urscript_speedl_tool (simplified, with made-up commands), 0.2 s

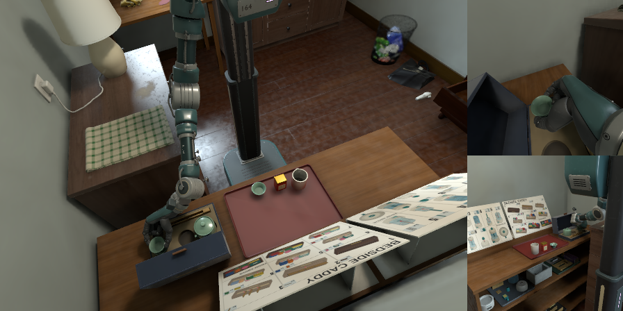R -353 836 256, -13 65 -74, -98 0 17, 32, tips 15 13 124, 15 77 126, 7 43 69, -10 41 61, -21 40 55. Base. Camera 902, -9 81 58, 99 11 0

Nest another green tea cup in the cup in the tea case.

speedl(in_tool([-0.018, -0.001, 0.018, 0.00, 0.00, 0.00]), a=5)
rq_move(208)
set_thumb([0.000, 0.000, 0.000])
set_index([0.000, 0.000, 0.000])
set_middle([0.000, 0.000, 0.000])
set_ring([0.000, 0.000, 0.000])
set_little([0.000, 0.000, 0.000])
set_base([0.000, 0.000, 0.00])
